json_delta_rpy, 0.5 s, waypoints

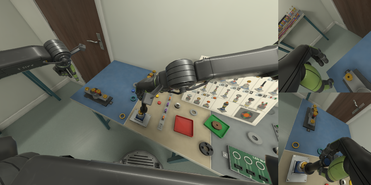R 349 11 193, -1 -1 -100, 64 76 -1, 16, tips 15 31 124, 24 62 125, 5 63 125, -10 43 56, -22 42 50. L 483 440 174, 0 0 -100, -51 -86 0, 41, tips 15 -19 124, 24 -74 125, 6 -75 125, -10 -40 66, -22 -39 60. Base. Head 6 50. Camera 99 10 545, 63 6 -77, 10 -99 0

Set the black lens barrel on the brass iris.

{"right": {"position": {"x": -2.7, "y": 9.8, "z": 0.1}, "rotation": {"roll": 0.8, "pitch": 0.1, "yaw": 4.1}, "grip": 0.02, "thumb": {"thumb_x": 1.9, "thumb_y": 16.5, "thumb_z": -5.4}, "index": {"index_x": -1.8, "index_y": -9.7, "index_z": -3.1}, "middle": {"middle_x": -0.1, "middle_y": -8.5, "middle_z": -3.6}, "ring": {"ring_x": -0.3, "ring_y": -0.6, "ring_z": 0.4}, "little": {"little_x": 0.4, "little_y": 0.0, "little_z": 0.1}}, "left": {"position": {"x": 0.0, "y": -0.8, "z": 0.7}, "rotation": {"roll": 0.1, "pitch": -0.1, "yaw": 0.0}, "grip": 0.42, "thumb": {"thumb_x": -0.1, "thumb_y": -0.2, "thumb_z": 0.0}, "index": {"index_x": 0.0, "index_y": -0.5, "index_z": -0.4}, "middle": {"middle_x": -0.2, "middle_y": -0.7, "middle_z": 0.6}, "ring": {"ring_x": 0.0, "ring_y": 0.0, "ring_z": 0.1}, "little": {"little_x": 0.4, "little_y": -0.6, "little_z": -0.6}}, "head": {"pan": -0.3, "tilt": -0.1}}
